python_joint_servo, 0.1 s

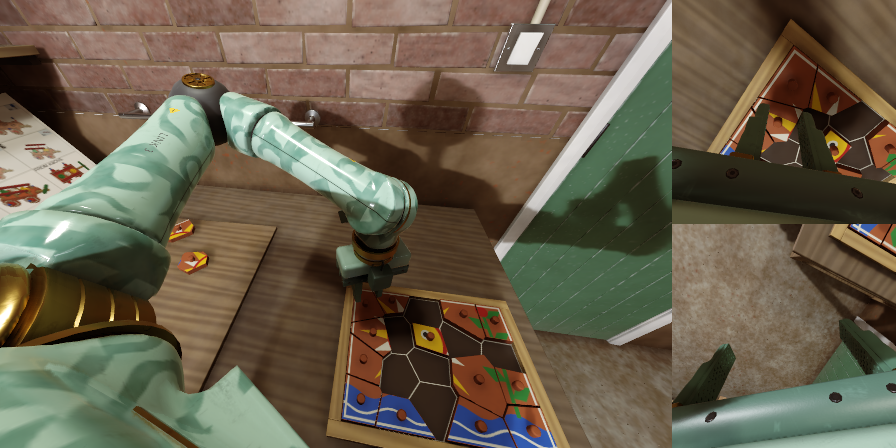R joints 102 78 -73 122 -128 131 -158, 402 -364 1000, 1 1 -100, 42 91 1, 110. L joints 119 39 -112 128 119 -87 -18, 396 142 901, 1 -1 -100, 78 -63 1, 32. Torso joints 245. Base. Head 37 42. Camera 173 50 1286, 59 45 -67, 60 -80 0
right.servo_j([1.779, 1.370, -1.273, 2.135, -2.235, 2.280, -2.753])
right.gripper.move(0.110)
left.servo_j([2.073, 0.688, -1.947, 2.234, 2.075, -1.512, -0.318])
left.gripper.move(0.032)
torso.move(0.245)
base.move(0.000, 0.000, 0.000)
head.move(0.644, 0.731)

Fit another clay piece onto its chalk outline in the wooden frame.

right.servo_j([1.780, 1.369, -1.274, 2.136, -2.237, 2.282, -2.753])
left.servo_j([2.091, 0.880, -1.985, 2.289, 2.070, -1.556, -0.390])
